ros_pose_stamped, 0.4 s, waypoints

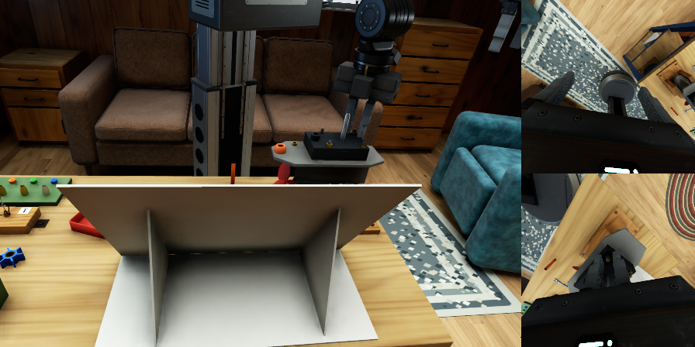R 533 -103 211, 0 0 -100, 92 38 0, 17. L 608 281 368, 0 0 -100, 0 -100 0, 110. Base. Camera 899 -651 484, -64 55 -54, 60 79 8
right_pose: {position: {x: 0.5327, y: -0.1029, z: 0.2107}, orientation: {x: -0.555, y: -0.832, z: 0.001, w: 0.002}}
right_gripper: {position: 0.0173}
left_pose: {position: {x: 0.6078, y: 0.2809, z: 0.3684}, orientation: {x: 1.000, y: 0.000, z: 0.000, w: 0.000}}
left_gripper: {position: 0.1100}
base: {forward: 0.0000, left: 0.0000, turn_left: 0.000}

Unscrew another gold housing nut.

right_pose: {position: {x: 0.5328, y: -0.1026, z: 0.2104}, orientation: {x: -0.884, y: -0.468, z: 0.000, w: 0.000}}
left_pose: {position: {x: 0.6078, y: 0.2808, z: 0.3684}, orientation: {x: 1.000, y: 0.000, z: 0.000, w: 0.000}}
base: {forward: 0.0002, left: 0.0000, turn_left: 0.000}
